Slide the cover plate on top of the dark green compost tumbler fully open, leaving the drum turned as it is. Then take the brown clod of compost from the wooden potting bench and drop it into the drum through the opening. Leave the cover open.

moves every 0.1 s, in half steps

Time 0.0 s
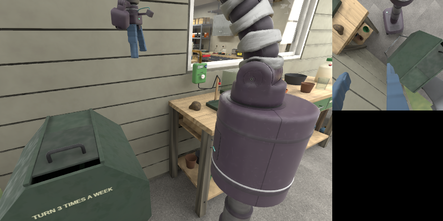C525 R463528466500600500480500402116e508434432

R502496497500500500460
R498502484500498500460
R493510467501494503460
R483518441502490504460
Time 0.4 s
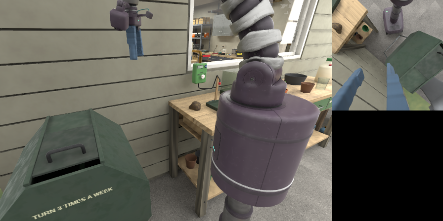C525 R462530462499600500483499401069e508433430

R474522419504486505473
R470528409504484505500
R468530406503484507500
R470534402502484508500
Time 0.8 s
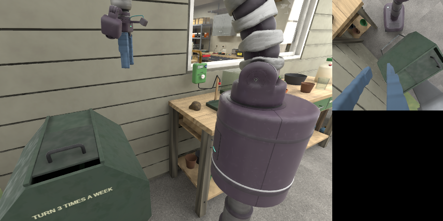C525 R454537442496600502494502400052e505434416

R467530403502484508500
R470530402501484506500
R466530405502482508500
R470532402502482508500
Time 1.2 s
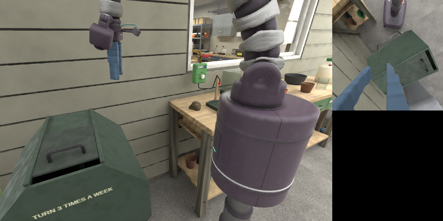C525 R447545422490599504507504400052e502436401

R469530404502484508500
R467530403502484508500e482522431
R467532403500482507500e484524433
R471532405500482507500
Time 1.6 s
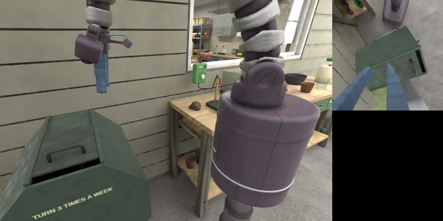C525 R440551403486599504518507402052e499440385

R471532405500484507500
R469532404502484508500
R469532404502482508500
R469534404500482507500
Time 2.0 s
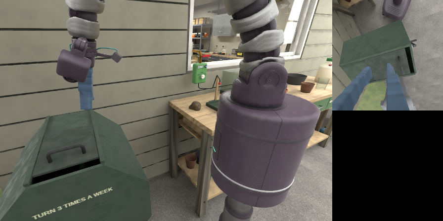C525 R432560379480598505532511406052e496446371

R468534406500484507500
R469540411500484507500
R468548417500484507500
R466566435500486507500
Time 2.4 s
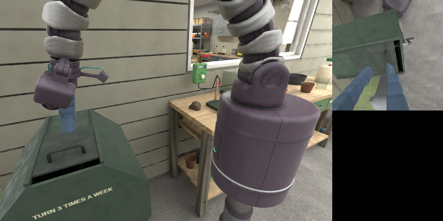C525 R425571360476597504542514410052e491455359

R466580464498490506500
R472580489
R481572504
R482546517
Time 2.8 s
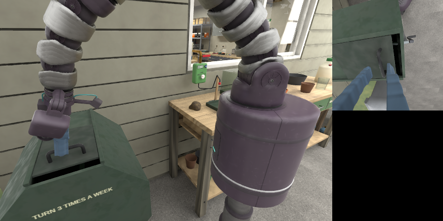C525 R419588357475597503545514412052e483469357

R485520531
R489502528
hold
R500496507
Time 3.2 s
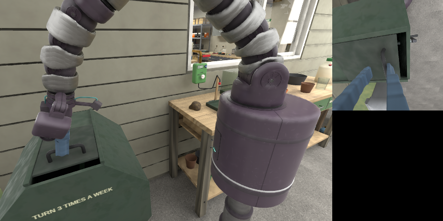C525 R417589361475597502545514412052e480471360

R501496506502500501460
R501496506502500501460
R501496506500500500460
R501496506500500500464
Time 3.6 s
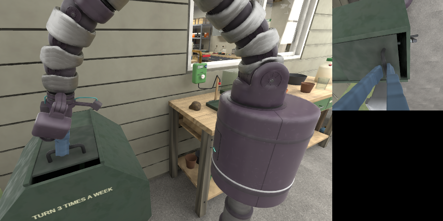C525 R417589361475597503545514412011e480471360

hold
hold
R500496507
hold
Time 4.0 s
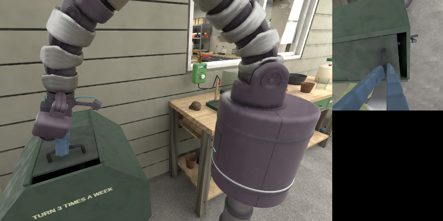C525 R417589361475597502545514412011e479471361

hold
R492496523
R482496543
R472496563
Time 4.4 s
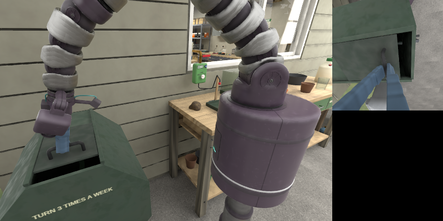C525 R415589364475597502545514412011e478471364

R466496575
R461496582
R460496584
R460496584
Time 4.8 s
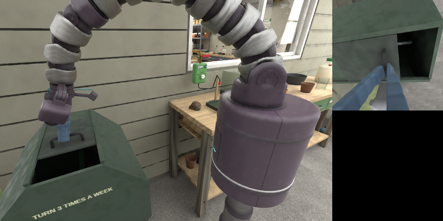C525 R406589381476597503546513412010e472474377

R460496584
R460496584
R465496577
R472496563
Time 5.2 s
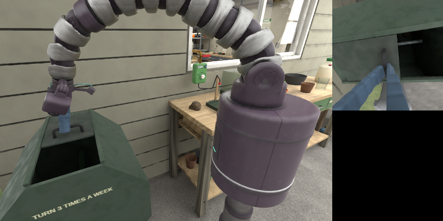C525 R399589397476597503545513412010e467478391

R480494546
R486496536
R489496528
R494496520
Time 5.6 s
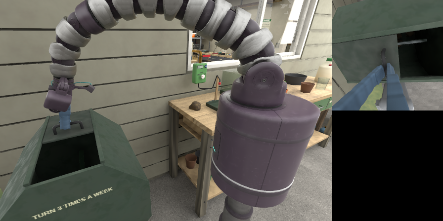C525 R396589402476597503545514412011e465480396

hold
hold
R499496509500502504540
R500496507500502504540
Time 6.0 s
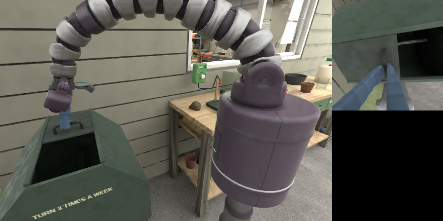C525 R396589402475597502545514412018e465480397

R502496504501500503540
R503492502501500503540
R508474498501500503540
R513450494502500501540
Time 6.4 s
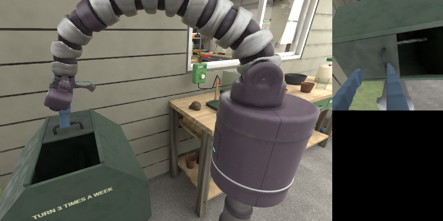C525 R397586402474596502545514412091e467478396

R525424490501500498535
R535412494500502500500
R555434521
R575468553500504496500
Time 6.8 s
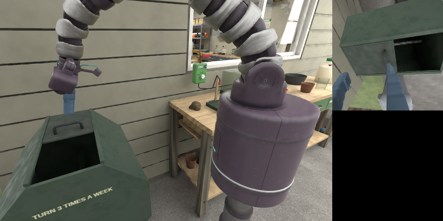C525 R406572404473596503544515411116e475464393

R583494570499506494500
R583506575499506494500e533482541
R584514576498506492500
R585514579500508493500
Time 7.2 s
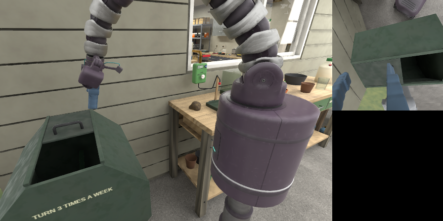C525 R421574417475597502541512410116e484458402

R586514577500508493500
R583514577500508493500
R585514579500508493500
R585512579500508493500
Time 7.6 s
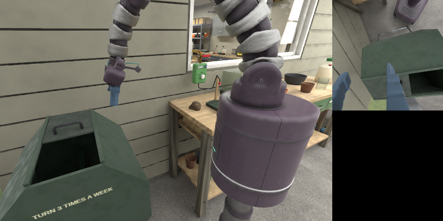C525 R441578435479598502536510407116e492455416

R585514579500508493500
R584514580502510494500
R584512580502510494500
R586514577500508493500
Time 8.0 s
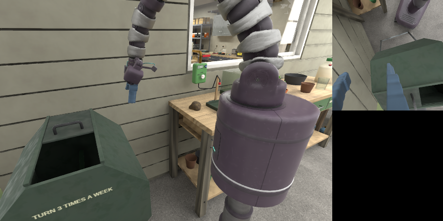C525 R459581452482598502530508405116e502455430

R584516576500508493500
R584514576500508493500e535508553
R586514577500508493500e535510553
R584514576502508494500e538512555
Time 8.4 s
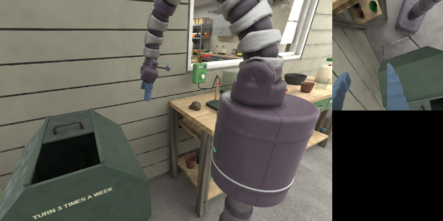C525 R476585468486599502525505403116e512456444

R583514575502508494500e541512558
R584512576500508493500
R584512576500508493500
R583512577502508494500
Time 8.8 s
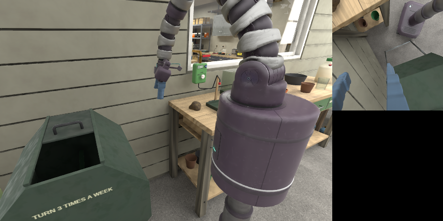C525 R492588482489599501521503402116e523459458

R584512576502508494500
R586514577502508494500
R587514575502508494500
R585514574502508494500
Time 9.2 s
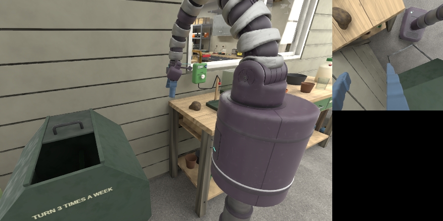C525 R509591499491600501516502401116e535463470

R584512576503508492500
R584512576503508492500
R584514576502508494500
R585514574500508493500
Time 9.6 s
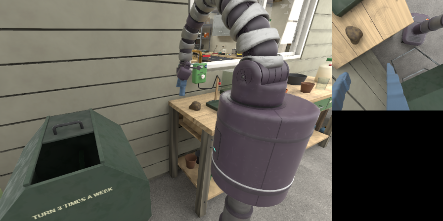C525 R529595517495600500510500400116e546469481

R585514574502508494500
R584518576502508494500
R587528572502508494500
R578536571503506495500
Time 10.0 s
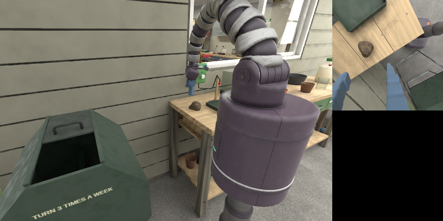C525 R546600533498600499505499400116e556478491

R569552559
R555562547
R537560528502502497500
R517544514
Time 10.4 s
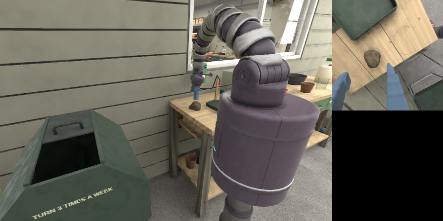C525 R555612542499600498504498400116e560492499

R508524503
hold
hold
R501496498503500499500
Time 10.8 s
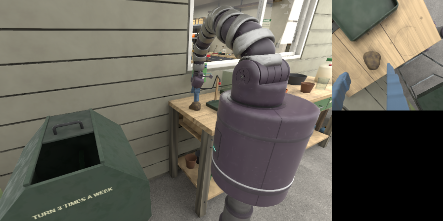C525 R556615542500600499503499400116e560495500

hold
hold
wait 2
R504494498
R504492498
